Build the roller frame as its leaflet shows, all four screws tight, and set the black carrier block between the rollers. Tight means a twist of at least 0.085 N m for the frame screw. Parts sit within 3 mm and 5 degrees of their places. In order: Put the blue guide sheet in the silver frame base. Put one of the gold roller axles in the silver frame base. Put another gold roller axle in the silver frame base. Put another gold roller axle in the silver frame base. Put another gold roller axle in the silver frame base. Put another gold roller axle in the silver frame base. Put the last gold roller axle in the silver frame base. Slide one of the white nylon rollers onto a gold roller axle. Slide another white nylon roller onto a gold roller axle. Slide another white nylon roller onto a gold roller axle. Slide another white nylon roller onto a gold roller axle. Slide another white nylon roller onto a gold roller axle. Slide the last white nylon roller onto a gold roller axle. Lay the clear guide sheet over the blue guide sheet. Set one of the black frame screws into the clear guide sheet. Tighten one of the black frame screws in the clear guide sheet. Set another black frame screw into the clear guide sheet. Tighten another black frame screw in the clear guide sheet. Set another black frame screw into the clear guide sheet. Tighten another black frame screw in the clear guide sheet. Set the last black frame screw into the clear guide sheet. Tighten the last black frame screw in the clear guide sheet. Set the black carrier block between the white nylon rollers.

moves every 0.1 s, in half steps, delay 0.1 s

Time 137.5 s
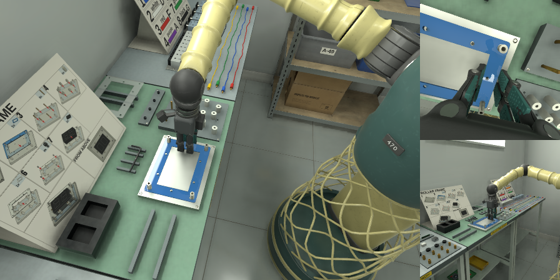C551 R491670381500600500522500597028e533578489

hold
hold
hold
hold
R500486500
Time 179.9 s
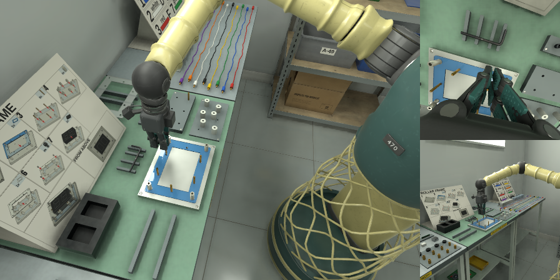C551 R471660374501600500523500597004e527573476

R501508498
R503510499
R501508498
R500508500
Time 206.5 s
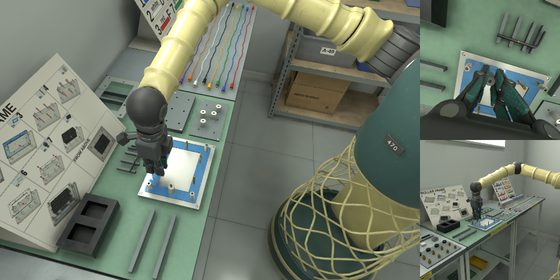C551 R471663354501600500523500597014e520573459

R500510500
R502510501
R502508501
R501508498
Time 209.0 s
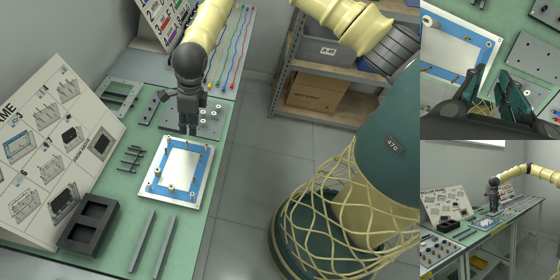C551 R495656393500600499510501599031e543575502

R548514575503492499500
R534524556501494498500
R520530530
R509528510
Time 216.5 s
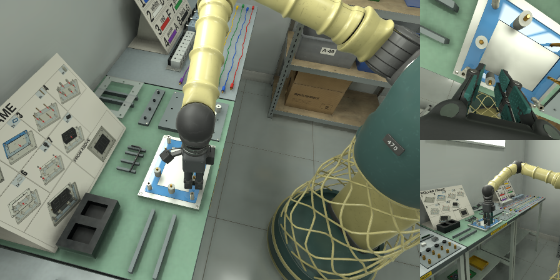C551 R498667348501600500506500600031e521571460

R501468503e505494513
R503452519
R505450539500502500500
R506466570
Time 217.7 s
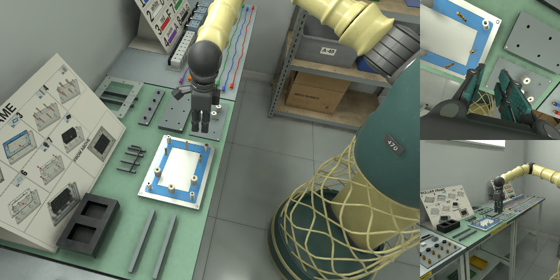C551 R502656398501600499512500599031e547577507

R508502597502504501500
R507512579
R507524560501502498500
R501530533
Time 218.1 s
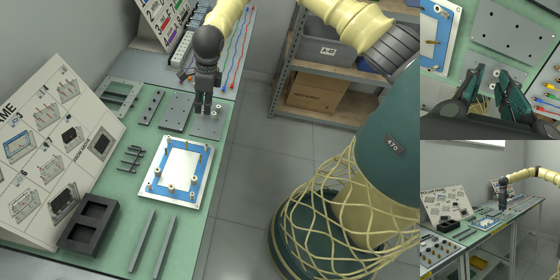C551 R504659416501600499514501599031e560584521

R500526511
R500514500
hold
hold
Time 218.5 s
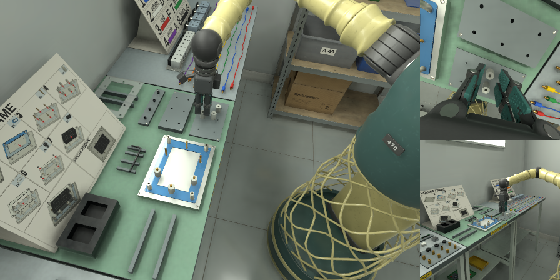C551 R503663417501600500514500599031e560586522

R501514498
R501528498
R498530499
R500522500
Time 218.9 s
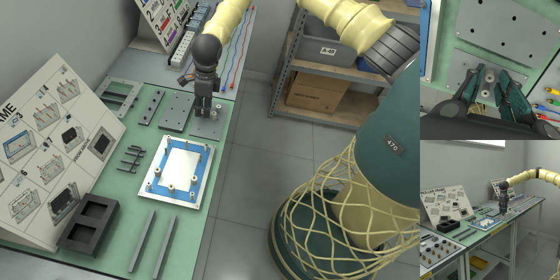C551 R503667417501600500514500599031e560586521

R503512499
R501504498
R501500498
hold
R500498500500500500478
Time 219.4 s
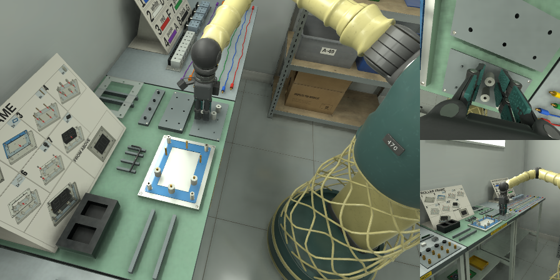C551 R503669417501600500514500599031e559587521

hold
R501500498
hold
hold
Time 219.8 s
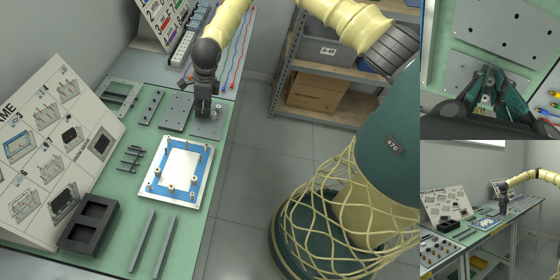C551 R503669417501600500514500599014e559587521

R501500498502500501494
R501500498502500501504
R500500500500500500500
hold
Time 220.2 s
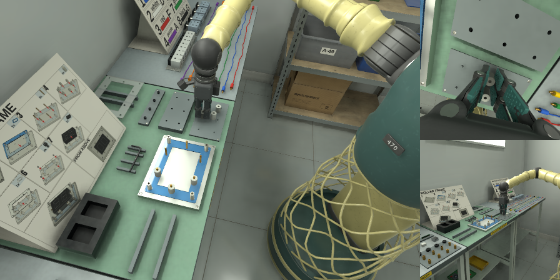C551 R503669417501600500514500599014e559587521

hold
R501500498
hold
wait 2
R501486498
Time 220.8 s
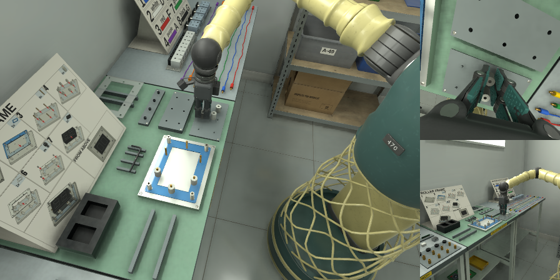C551 R503669417501600500514500599014e559587521

R501468498
R501442498
R499426493
R480440465e474474474
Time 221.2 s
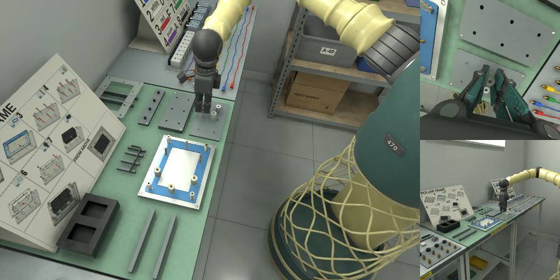C551 R503658417501600500514500599014e560584521

R459466434
R447488416
R445496411
R449498412
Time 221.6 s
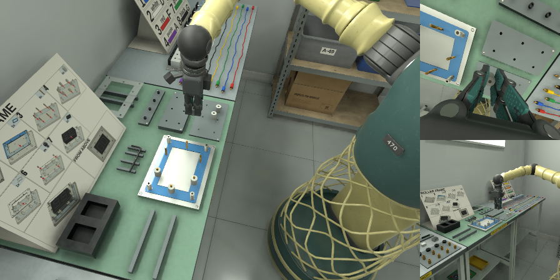C551 R492653400502600501514499599014e546575505

R449498412
R447500412
R448500414e448492419
R456502426
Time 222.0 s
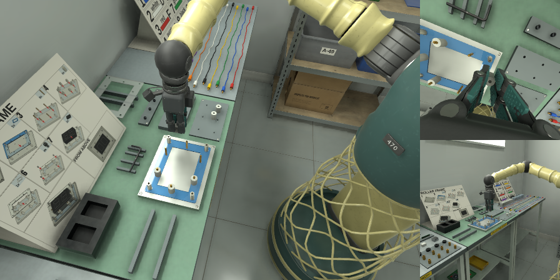C551 R481653381502600501514499599014e533571486

R464504443
R478512466
R491518485
R500514496
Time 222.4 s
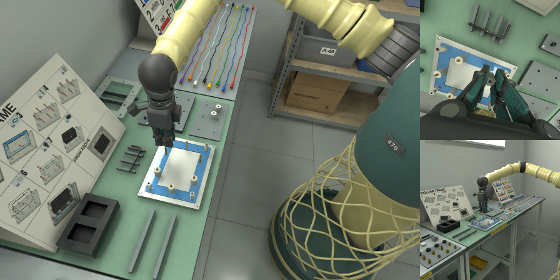C551 R475656372501600500514500599014e528571477

hold
hold
hold
R500502500
R500506500
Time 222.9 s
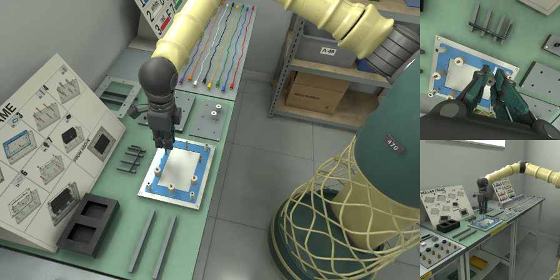C551 R475656372501600500514500599014e528571477

R500508500
R500508500
R500510500
R501510498
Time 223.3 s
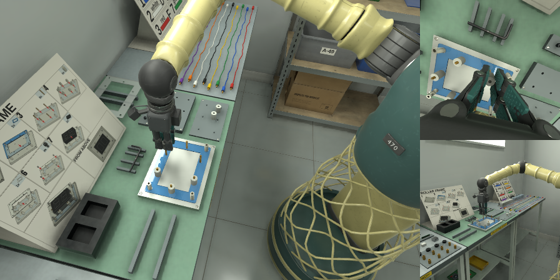C551 R475658373501600500514500599014e528572477

R501510498
R501508498
R500508500
R502510501
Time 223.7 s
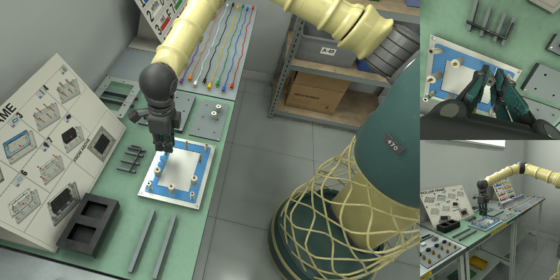C551 R475661372501600500514500599014e527573477

R502510501
R501510498
R501510498
R501510498
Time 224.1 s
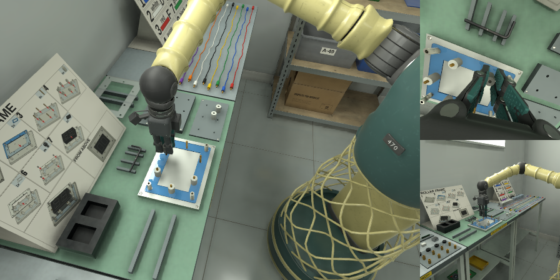C551 R475663373501600500514500599014e527574476

R500508500
R500508500
R501508498
R501508498
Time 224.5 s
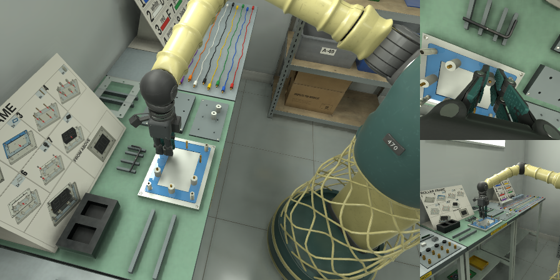C551 R475665373501600500514500599014e527575476

R500506500
hold
hold
hold
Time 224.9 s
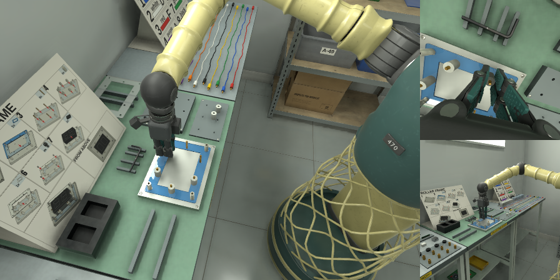C551 R475666373501600500514500599014e526575476

R501500498500500500517
hold
hold
hold
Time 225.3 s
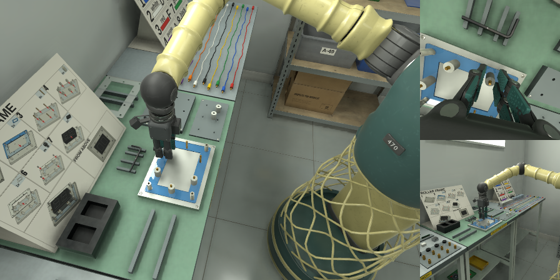C551 R475667372501600500514500599031e526575476

hold
hold
R502484501
R504468502
R514454513
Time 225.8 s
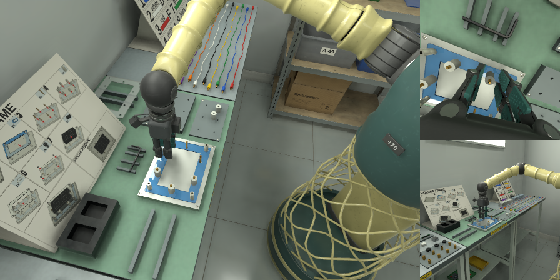C551 R475663373501600500514500599031e527574477

R528450530500504500500
R547466553500522500500
R562488573500544500500
R568500580500568500500
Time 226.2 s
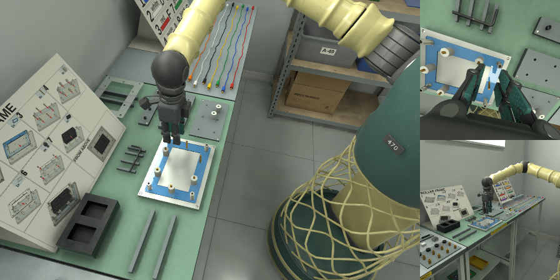C551 R483656381500600500526500597031e532571485

R569502578501586498500e556518583
R569500578501594498500
R570500580501594498500
R571500579501594498500
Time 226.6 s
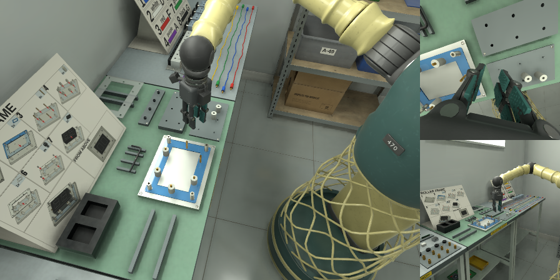C551 R500656401500600499584500554031e549576509

R568504575501594498500
R554514561501594498500
R539526545501592498500
R522530525501576498500
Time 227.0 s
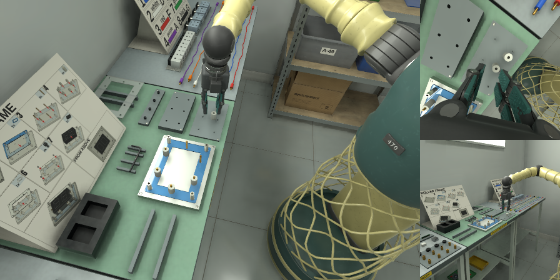C551 R512659415500600499599500486031e563583523

R509526508501556498500
R502514501503530499500
R501504498501510498500
hold
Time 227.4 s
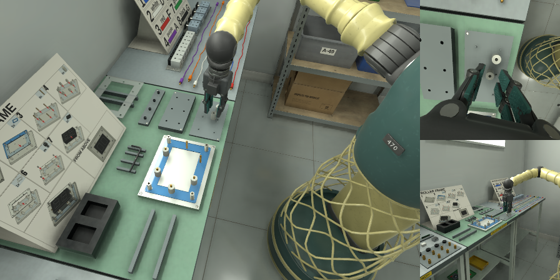C551 R513663416501600500592499461031e563584524

hold
R500514500
R500528500e497512501
R503528499e497512501
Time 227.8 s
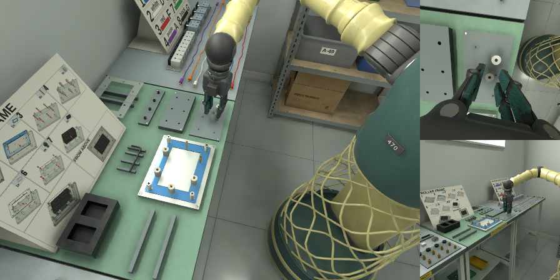C551 R513665416501600500592499460031e563584524

R503524499e496508498
hold
hold
R500500500500500500478
